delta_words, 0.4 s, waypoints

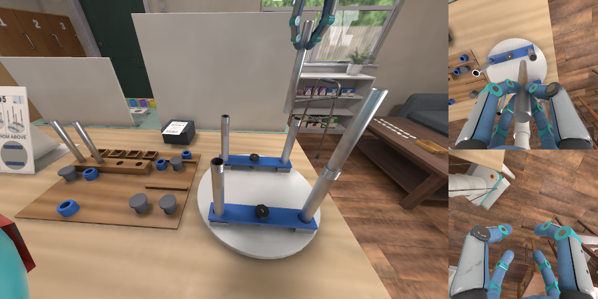R 456 -14 -112, 0 100 0, 85 0 -52, 47, tips 0 -30 123, 29 0 123, 0 30 123, -30 0 123. L 169 5 387, 0 100 0, 91 0 42, 13, tips 0 13 123, 14 0 123, 0 -13 123, -12 0 123. Base. Head 32 36. Camera 1172, 0 59 81, 100 0 0

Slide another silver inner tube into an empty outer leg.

R right 0 close 1i500500500m500500500r500500500 L right 32 down 6 away 2 tipnear 1 close 13t500481488i473500482m500528480r528500480 B500500500
